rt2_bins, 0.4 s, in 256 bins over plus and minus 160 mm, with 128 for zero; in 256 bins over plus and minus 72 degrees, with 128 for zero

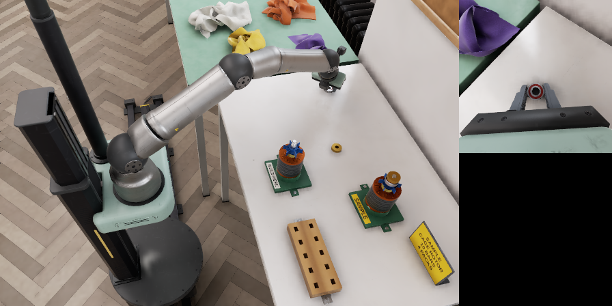R 790 249 17, 37 34 -87, 68 -73 0, 34. Base. Camera 176 -701 976, 14 60 -79, 97 -23 0

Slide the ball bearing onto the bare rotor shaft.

0 109 105 172 128 129 144 255 128 128 128
